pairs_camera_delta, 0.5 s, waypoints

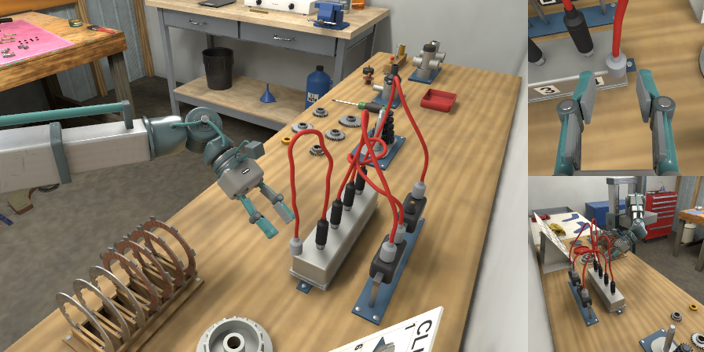R 26 86 713, 64 76 -11, -65 46 -61, 39. Base. Camera 1438, 0 -82 -58

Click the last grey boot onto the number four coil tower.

position x=+28 y=+32 z=-5 rotation rx=+0.1 ry=+0.0 rz=+0.0 | base forward=+0 left=+0 turn_left=+0.0
